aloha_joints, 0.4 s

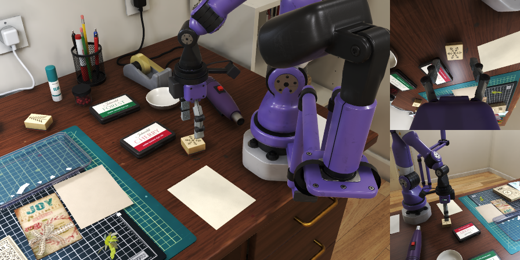R joints 6 -7 144 0 44 -34, 183 -19 68, 0 1 -100, -47 88 1, 62. Camera 109 714 600, 7 -80 -60, -100 -8 -1
[0.111, -0.130, 2.510, -0.006, 0.766, -0.593, 0.75]

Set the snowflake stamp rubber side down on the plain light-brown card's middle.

[0.111, -0.116, 2.521, -0.003, 0.739, -0.621, 0.75]
